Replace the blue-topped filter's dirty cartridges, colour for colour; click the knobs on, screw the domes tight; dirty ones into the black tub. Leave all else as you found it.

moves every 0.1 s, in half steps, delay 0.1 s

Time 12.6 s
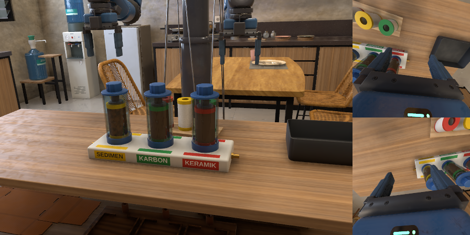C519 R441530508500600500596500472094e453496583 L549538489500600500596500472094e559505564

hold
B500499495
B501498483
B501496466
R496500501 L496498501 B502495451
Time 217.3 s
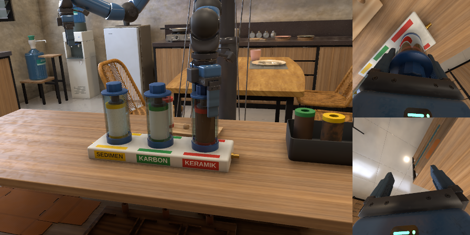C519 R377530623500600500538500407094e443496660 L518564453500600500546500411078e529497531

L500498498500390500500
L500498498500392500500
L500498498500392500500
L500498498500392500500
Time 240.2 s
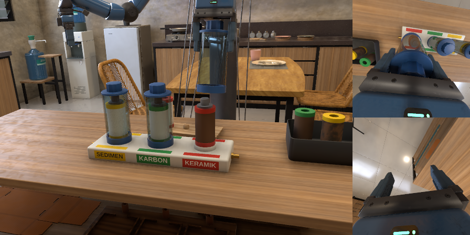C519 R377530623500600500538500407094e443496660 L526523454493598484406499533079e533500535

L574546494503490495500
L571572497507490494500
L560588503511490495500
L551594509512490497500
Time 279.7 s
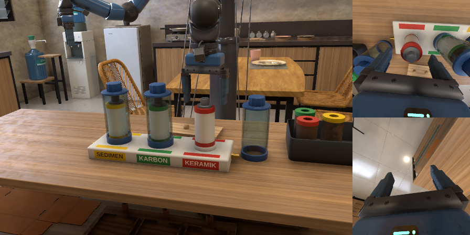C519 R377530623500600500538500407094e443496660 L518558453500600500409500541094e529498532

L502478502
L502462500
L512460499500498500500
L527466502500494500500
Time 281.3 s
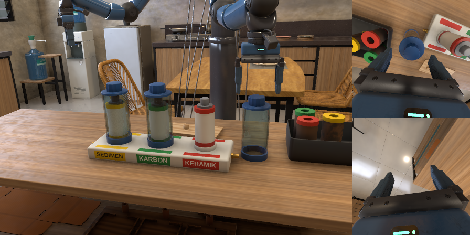C519 R377530623500600500538500407094e443496660 L555553456500600500401500515094e544500535

L498524500
L500554500
L500578502
L500584500
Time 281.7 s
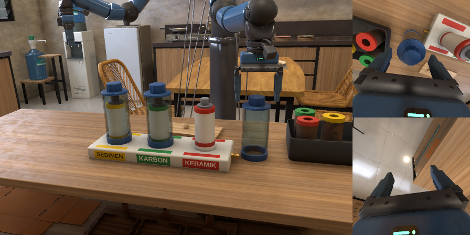C519 R377530623500600500538500407094e443496660 L554561456500600500401500515094e544500535

L498570500
L500548500
L500524502
hold
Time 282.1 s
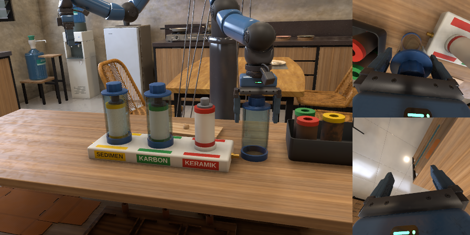C519 R377530623500600500538500407094e443496660 L554575456500600500401500515094e544498533

hold
L500498500
L500500500500500500460
L500500500500500500460
L500500500500500500460
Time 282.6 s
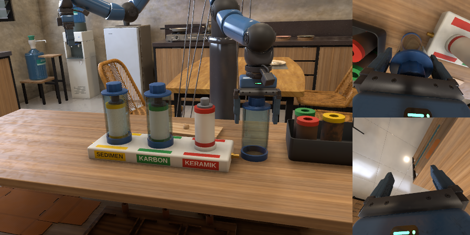C519 R377530623500600500538500407094e443496660 L554575456500600500401500515094e544498533

hold
L500498500500500500460
L500498500500500500490
L500494500500500500490
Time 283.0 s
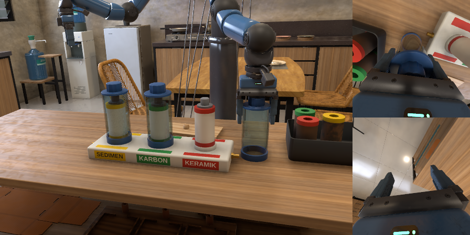C519 R377530623500600500538500407094e443496660 L554575456500600500401500515079e544498533

L500474500500500500490
L500452500
L492428500496504499500
L481408498492506500500
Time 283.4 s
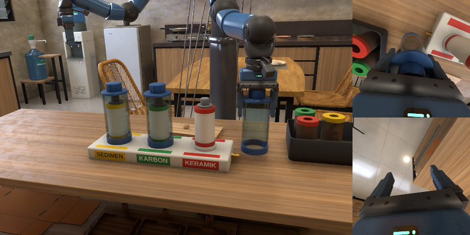C519 R377530623500600500538500407094e443496660 L554568456500600500401500516079e544499534

L471400496490506502500
L462400496488508503500
L458402493488508503500
L455406491488508503500
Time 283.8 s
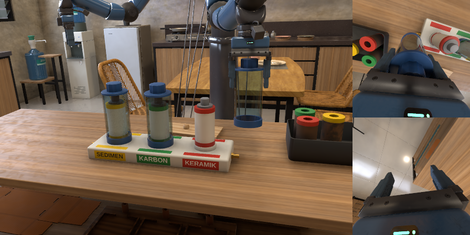C519 R377530623500600500538500407094e443496660 L547546455499600491402501521079e541502538

L449408491486510503500
L441414494488510503500
L431430503493508504500
L426452510497508505500
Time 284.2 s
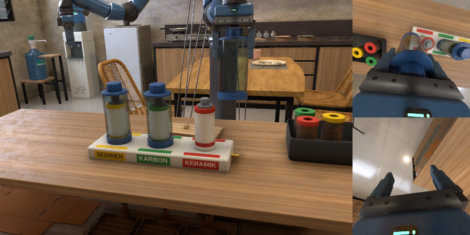C519 R377530623500600500538500407094e443496660 L535527453496598482404501528079e537502537

L432484509504508501500
L446510504512506497500
L460538496519504494500
L472556492523504493500
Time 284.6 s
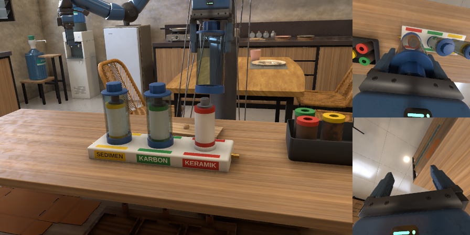C519 R377530623500600500538500407094e443496660 L521525455496599488405500533079e531500535

L484560491517504494500
L494560493511502495500
L500568498
L500574502
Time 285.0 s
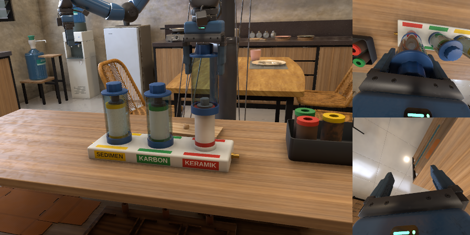C519 R377530623500600500538500407094e443496660 L518540453500600500406500535079e528496531

L501578504
L500576502
L500564500
L500544498
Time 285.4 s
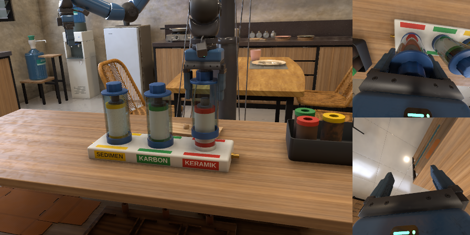C519 R377530623500600500538500407094e443496660 L518557453500600500406500535079e529498532

L500528500
L500516502
L500506502
hold
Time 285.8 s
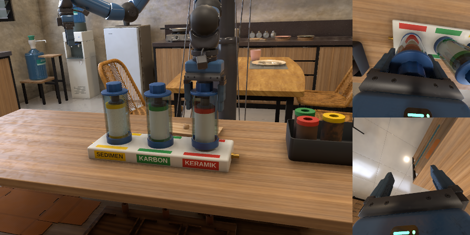C519 R377530623500600500538500407094e443496660 L518562453500600500406500534079e529498532

hold
hold
L500504502500544500500
L500504502500588500500
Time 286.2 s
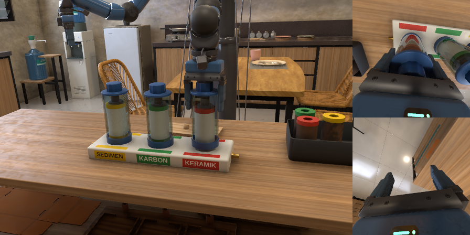C519 R377530623500600500538500407094e443496660 L518562453500600500408500538079e529497532

L500504502500602500500
L500504502500602500500
L500504502500604500500
L500504502500604498500
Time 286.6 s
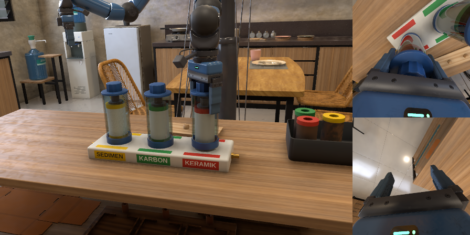C519 R377530623500600500538500407094e443496660 L518563453500600500460500591079e529497532

L500504502500604498500
L500504502500604498500
L500504502500604498500
L500504502500604498500
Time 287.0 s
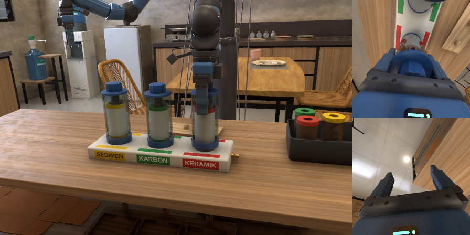C519 R377530623500600500538500407094e443496660 L518563453500600500536500593079e529497532

L500504502500604500500
L500504502500604500500
L500504502500604500500
L500504502500604500500
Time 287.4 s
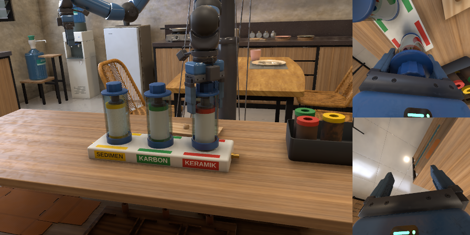C519 R377530623500600500538500407094e443496660 L518563453500600500591500541079e529497531

L500504502498604500500
L500504502498604500500
L500504502500604500500
L500504502500604500500
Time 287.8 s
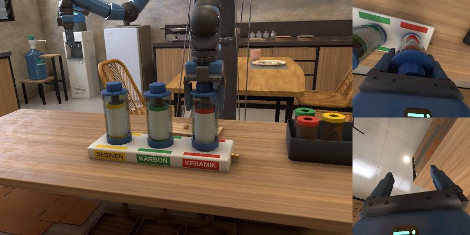C519 R377530623500600500538500407094e443496660 L518563453500600500594500465079e528497531

L500504502500604500500
L500504502500604500500
L500504502500604500500
L500504502500604500500
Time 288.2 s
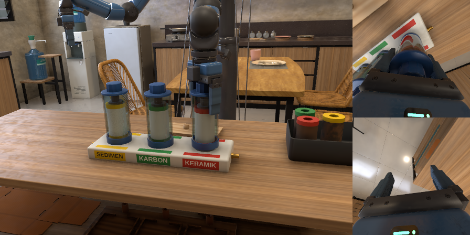C519 R377530623500600500538500407094e443496660 L518563453500600500542500409079e528497531

L500504502500604500500
L502504502500604500500
L502502502500604500500
L502502502500604500500
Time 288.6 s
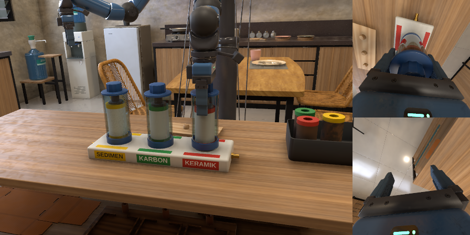C519 R377530623500600500538500407094e443496660 L518563453500600500466500406079e528497532

L500502502500604500500
L500500502500604500500
L500500502500604500500
L500500502500596500500
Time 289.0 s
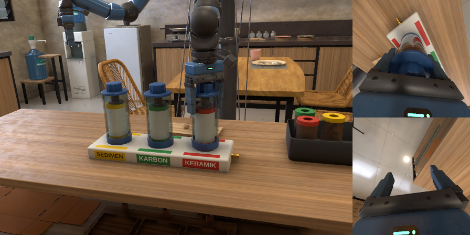C519 R377530623500600500538500407094e443496660 L518563453500600500409500458079e528498532

L500500502500560500500
hold
hold
L500498500500500500500
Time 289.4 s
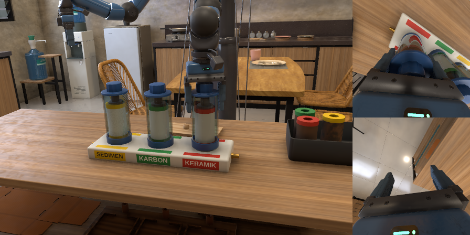C519 R377530623500600500538500407094e443496660 L518563453500600500400500493079e529498532

L500500500500500500511
hold
hold
hold
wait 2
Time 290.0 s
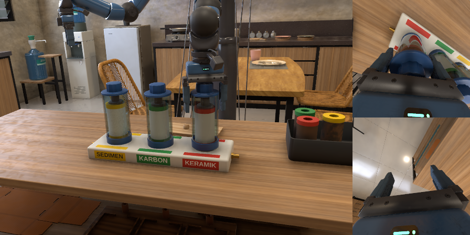C519 R377530623500600500538500407094e443496660 L518563453500600500400500493090e529497532

L502498502500492500500
L502498502500456500500
L500500500500416500500
L500500500500398500500
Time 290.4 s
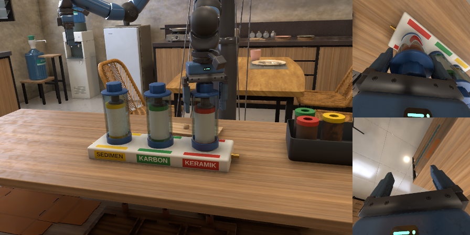C519 R377530623500600500538500407094e443496660 L518563453500600500402500479090e529498532

L500498500500394500500
L500500500500394500500
L500500500500394500500
L500498500500394500500
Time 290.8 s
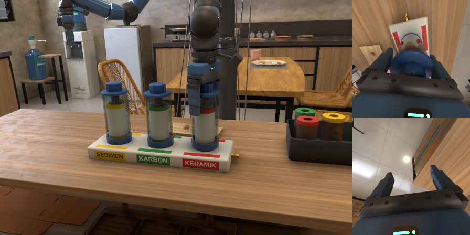C519 R377530623500600500538500407094e443496660 L518563453500600500446500416090e529497532

L500498500500394500500
L500500500500394500500
L500500500500394500500
L500500500500394500500
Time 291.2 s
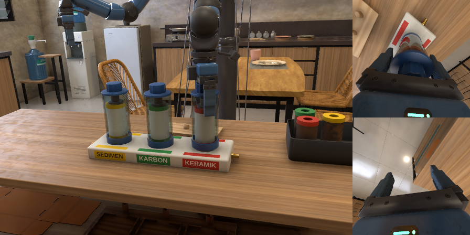C519 R377530623500600500538500407094e443496660 L518563453500600500524500403090e528497532

L500500502500394500500
L500498502500394500500
L500498502500394500500
L502500500500394500500
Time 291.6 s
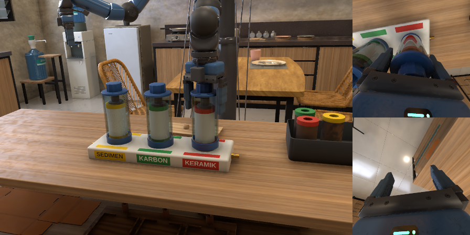C519 R377530623500600500538500407094e443496660 L518563453500600500587500450090e528497532

L502500500500394500500
L500498500498394500500
L500500500498394500500
L500500500500394500500
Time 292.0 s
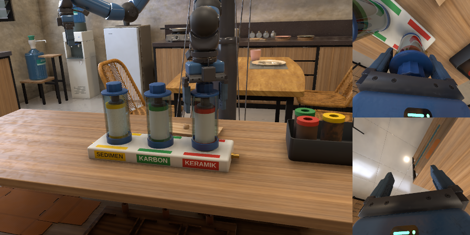C519 R377530623500600500538500407094e443496660 L518563453500600500596500528090e529498532

L500498500500394500500
L500498500500396500500
L500500500500402502500
L500500500500438500500
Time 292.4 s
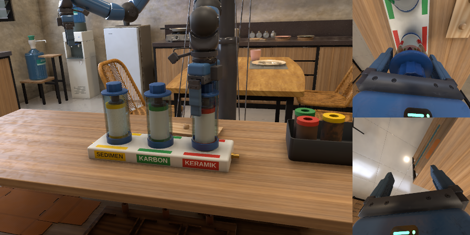C519 R377530623500600500538500407094e443496660 L518563453501600500546500589090e528497532

L500500502500478500500
hold
hold
L500500500500502500460
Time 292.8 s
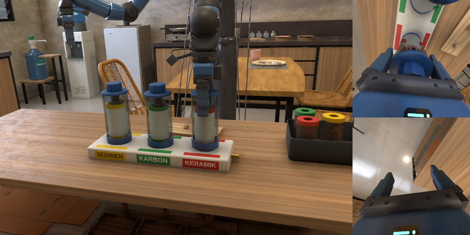C519 R377530623500600500538500407094e443496660 L518563453500600500520500598090e529497532

L500500500500502500460
L500498500500500500460
hold
L500500502500500500460
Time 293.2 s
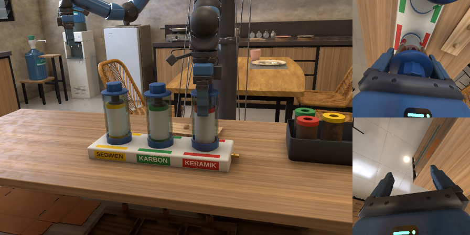C519 R377530623500600500538500407094e443496660 L518563453500600500521500598079e528497532

L500500502500500500490
L500500502500508500490
L500500502500544500490
L500500502500584500500
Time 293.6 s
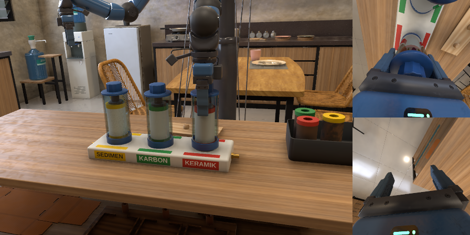C519 R377530623500600500538500407094e443496660 L518563453500600500523500597079e528497532

L500500502500602500500
L500500502500606500500
L500500502500606500500
L500500502500606500500
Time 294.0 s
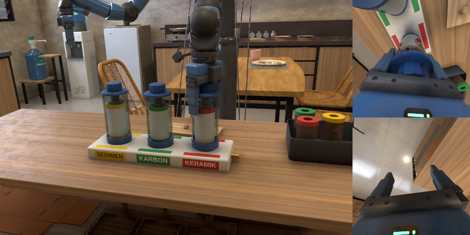C519 R377530623500600500538500407094e443496660 L518563453500600500581500559079e528497532

L500500502500606500500
L500500502500606500500
L500500502500606500500
L500500502500606500500
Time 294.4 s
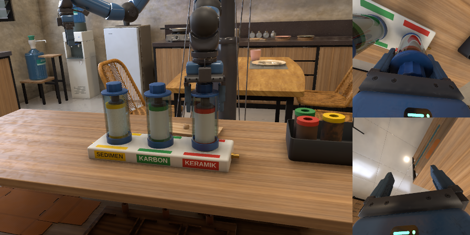C519 R377530623500600500538500407094e443496660 L518563453500600500598500483079e529497532

L500500502500606500500
L500500502500606500500
L500500502500606500500
L500500502500606500500
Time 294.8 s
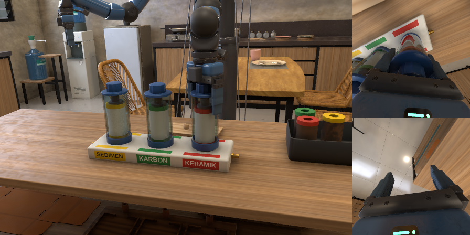C519 R377530623500600500538500407094e443496660 L518564453500600500555500417079e529497532

L500500502500606500500
L500500502500606500500
L500500502500606500500
L500500502500606500500
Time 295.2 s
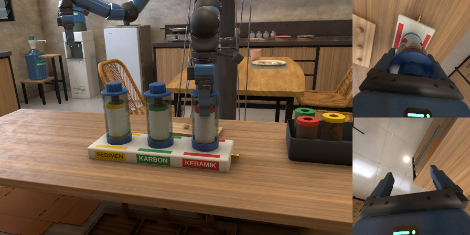C519 R377530623500600500538500407094e443496660 L518564453500600500478500402079e529497532

L500500502500606500500
L500500502500606500500
L500500502500606500500
L500500502500598500500
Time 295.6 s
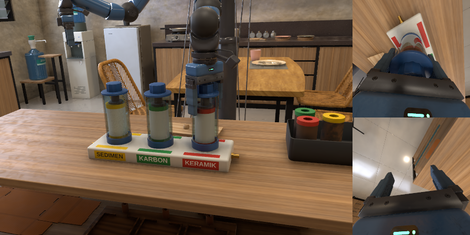C519 R377530623500600500538500407094e443496660 L518564453500600500414500448079e529497532

L500500502500560500500
L500500502500522500500
hold
hold
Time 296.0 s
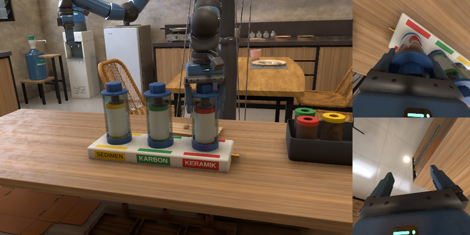C519 R377530623500600500538500407094e443496660 L518564453500600500400500493079e529497532

L500500502500500500511
hold
hold
hold
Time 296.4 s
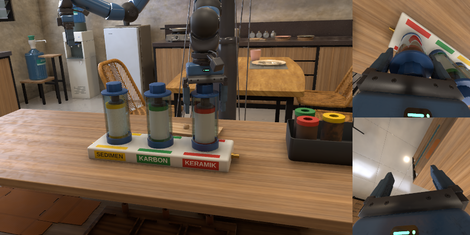C519 R377530623500600500538500407094e443496660 L518564453500600500400500493090e529497532

L500498500500492500500
L500498500500454500500
L500498500500416500500
L502500500500398500500
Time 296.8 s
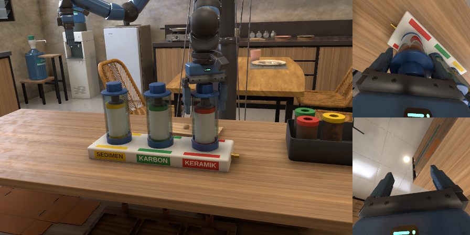C519 R377530623500600500538500407094e443496660 L518564453500600500405500470090e529497532

L502500500500394500500
L500498500500394500500
L500498500500394500500
L500500500500394500500
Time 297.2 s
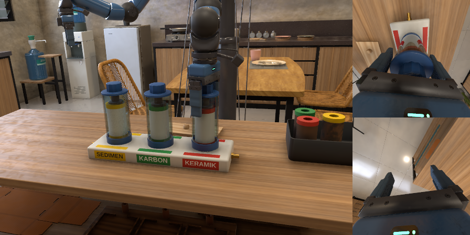C519 R377530623500600500538500407094e443496660 L518564453500600500455500411090e529497532

L500500500500394500500
L500498500500394500500
L500498500500394500500
L500500500500394500500
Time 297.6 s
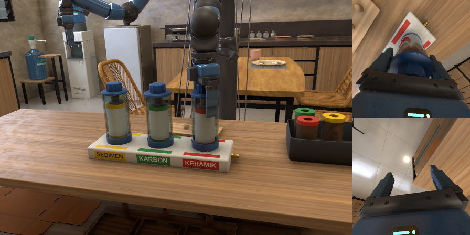C519 R377530623500600500538500407094e443496660 L518564453500600500534500406090e529497532

L500500502500394500500
L500498500500394500500
L500500500500394500500
L500500500500394500500
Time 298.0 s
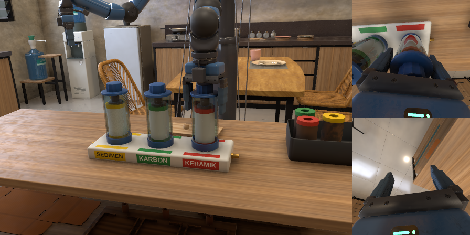C519 R377530623500600500538500407094e443496660 L518564453500600500591500459090e529498532

L500500502500394500500
L500498500500396500500
L500498500500394500500
L500498500500394500500
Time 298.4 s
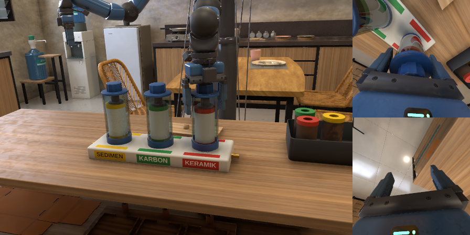C519 R377530623500600500538500407094e443496660 L518564453500600500593500537090e528497532

L500500502500394500500
L500500500498394500500
L502500500498402500500
L502500500500440502500
